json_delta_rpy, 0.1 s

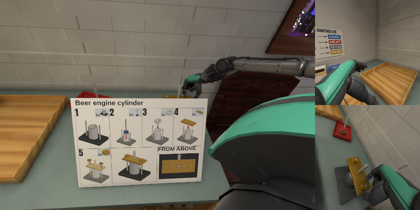R 403 -546 142, -1 0 -100, 100 0 -1, 17, tips 12 25 124, 18 69 125, 7 45 70, -10 41 63, -21 39 57. L 485 249 204, 61 -41 -67, -78 -48 -41, 96, tips 15 12 123, 21 -106 124, 4 -106 125, -13 -107 122, -28 -104 102. Base. Head -41 37. Camera 107 -57 555, 54 -53 -66, -65 -75 6

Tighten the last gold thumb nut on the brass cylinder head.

{"right": {"grip": 0.09, "thumb": {"thumb_x": -2.7, "thumb_y": 2.7, "thumb_z": -0.3}, "index": {"index_x": 2.8, "index_y": -3.1, "index_z": -0.2}}}
